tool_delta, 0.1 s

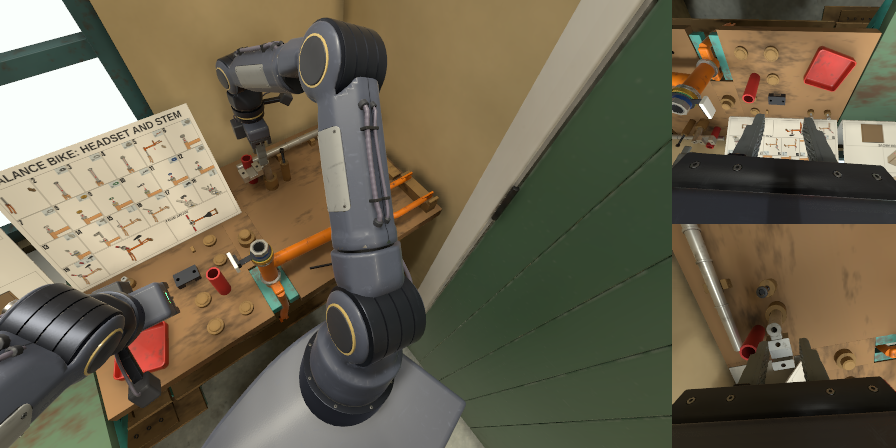R -194 588 599, -1 100 0, 46 0 -89, 36. L -286 489 158, -21 90 37, -86 0 -50, 45. Base. Camera 1512, 0 84 55, 100 0 0

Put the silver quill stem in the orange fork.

R510484515500501486500 L500500500 B500500500
